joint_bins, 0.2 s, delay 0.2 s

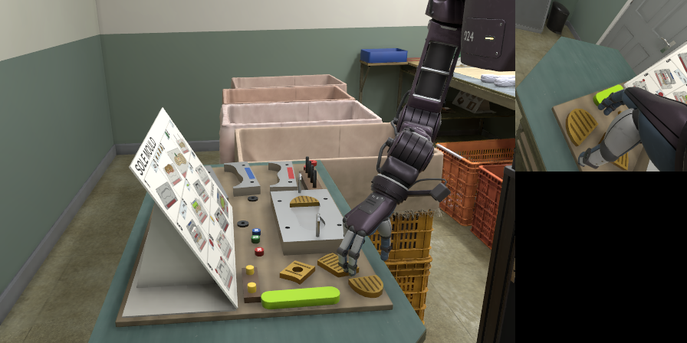R joints 8 10 -61 105 -13 -72 42, 331 90 55, -1 0 -100, 92 38 -1, 67, tips 12 0 105, 20 79 105, 6 79 105, -9 34 56, -18 32 50. Torso joints 809. Base. Camera 607 784 483, -12 -93 -34, -99 13 -2

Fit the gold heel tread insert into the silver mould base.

128 127 128 127 127 129 128 211 128 128 128 128 128 128 128 128 128 128 128 128 128 128 128 128 128 128 128
